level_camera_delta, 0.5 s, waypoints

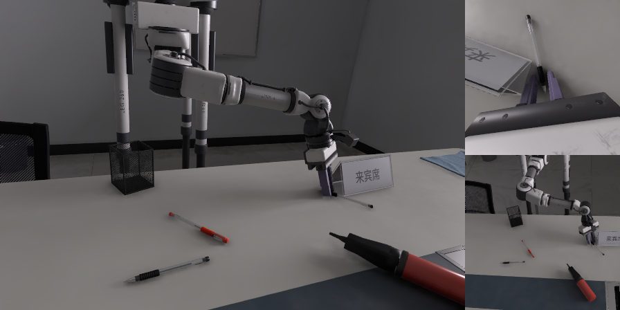R 285 357 717, 29 94 -18, -54 0 -84, 22. Camera 372, 3 36 93, 100 -8 0

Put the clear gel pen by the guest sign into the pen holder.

R499500499500500500482
